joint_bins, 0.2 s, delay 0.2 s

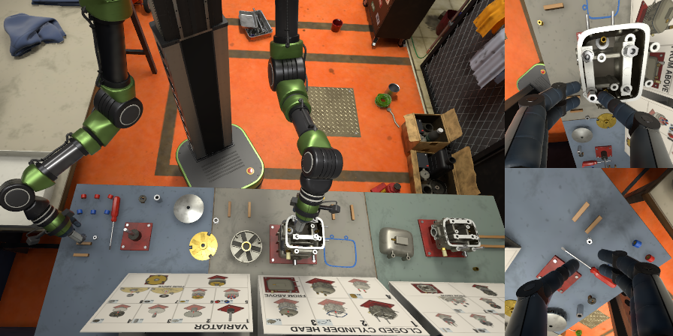R joints 67 11 82 40 -90 95, 324 -618 130, 0 0 -100, -94 -33 0, 25, tips 0 -22 145, 12 20 147, -12 20 147. L joints -19 25 84 15 -71 157, 634 0 255, 0 0 -100, 74 -67 0, 22, tips 0 20 145, 12 -19 147, -12 -19 146. Torso joints 791. Base. Camera 740 -253 1080, -34 23 -91, 48 88 4

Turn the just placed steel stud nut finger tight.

128 128 128 128 128 128 53 128 128 128 128 128 128 128 128 128 127 125 132 127 126 129 46 128 128 128 128 128 128 128 128 128 128 128 128 128
